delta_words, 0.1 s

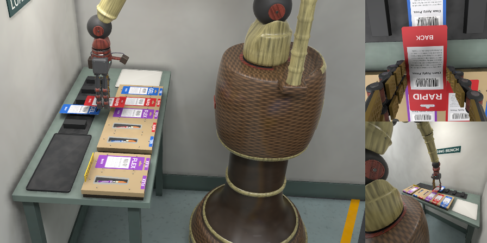R -263 791 1359, 0 100 1, 4 -1 100, 64. Camera 871, 2 54 84, 100 -3 0

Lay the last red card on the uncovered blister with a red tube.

R right 38 near 40 tipaway 0 close 1
